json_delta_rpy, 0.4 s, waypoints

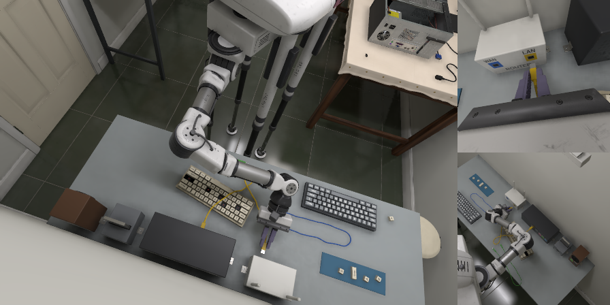R 575 522 50, 73 34 -59, 42 -91 0, 13. Base. Camera 796 427 945, -39 -23 -89, -66 74 10

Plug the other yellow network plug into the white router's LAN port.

{"arm": {"position": {"x": 12.5, "y": 7.2, "z": 1.9}, "rotation": {"roll": 0.1, "pitch": -0.3, "yaw": 0.1}, "grip": 0.00}, "base": {"forward": 0.5, "left": -0.2, "turn_left": 0.0}}
